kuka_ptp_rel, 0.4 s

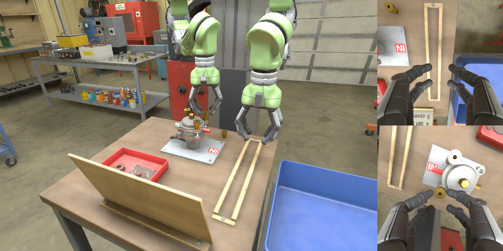R joints -39 -35 86 57 127 139 -126, 359 30 957, 0 0 -100, 38 -93 0, 25, tips 19 -20 146, 18 21 147, -18 21 147, -18 -20 147. L joints 4 -22 63 73 117 151 24, 450 221 946, 0 -1 -100, 0 100 -1, 31, tips 19 24 146, 18 -24 146, -18 -24 147, -18 24 146. Torso joints 778. Base. Camera 973 296 1251, -77 -42 -47, -45 89 -5

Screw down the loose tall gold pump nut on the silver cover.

R: PTP_REL {A1 2.12, A2 -0.87, A3 2.46, A4 -3.47, A5 2.46, A6 -3.43, A7 -42.46}
R: GRIP(25.1)
L: PTP_REL {A1 0.00, A2 0.11, A3 -0.37, A4 0.17, A5 0.22, A6 -0.26, A7 0.22}
SET_torso({t1 1.3})
